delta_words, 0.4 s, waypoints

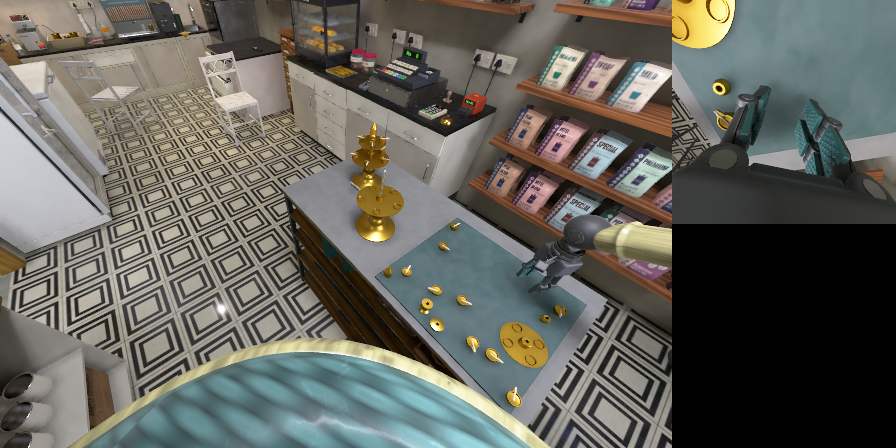R 612 699 397, 1 100 1, -13 0 99, 45. Base. Camera 1642, 0 74 67, 100 0 0

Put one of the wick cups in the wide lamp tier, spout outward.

R right 66 down 6 near 62 ccw 35 B500500500
